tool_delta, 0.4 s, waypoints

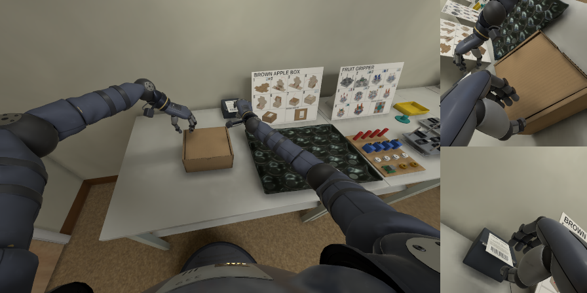R 91 494 669, -12 74 66, -13 -67 73, 35, tips 15 21 125, 21 72 126, 4 72 126, -13 72 122, -28 74 109. L -157 459 480, 0 100 0, -99 0 -16, 29, tips 15 -25 125, 21 -69 125, 4 -68 125, -13 -69 121, -27 -72 109. Camera 609, 0 77 64, 100 0 0

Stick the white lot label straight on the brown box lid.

R499498532500499500501t500500500i500500500m500500500l500500500 L500500500500500500501t500500500i500500500m500500500r500500500l500500500
